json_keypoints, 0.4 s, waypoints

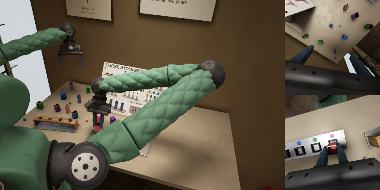R 456 -259 935, -23 10 -97, 42 91 0, 25. L 852 -103 1094, 0 0 -100, 0 100 0, 110. Base. Camera -342 -317 1638, 82 -17 -54, -16 -99 6
{"right": {"points": [483.7, -271.7, 1051.0, 446.8, -280.0, 934.9, 465.6, -238.9, 934.8]}, "left": {"points": [852.0, -103.6, 1213.9, 851.7, -38.3, 1094.1, 851.8, -168.3, 1093.7]}, "base": [0.0, 0.0, 0.000]}

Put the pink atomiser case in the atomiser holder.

{"right": {"points": [480.8, -271.9, 1041.7, 446.7, -274.8, 925.4, 461.6, -243.9, 925.4]}, "left": {"points": [851.7, -103.1, 1214.4, 851.6, -38.0, 1094.5, 851.7, -168.0, 1094.3]}, "base": [0.0, 0.0, -0.001]}
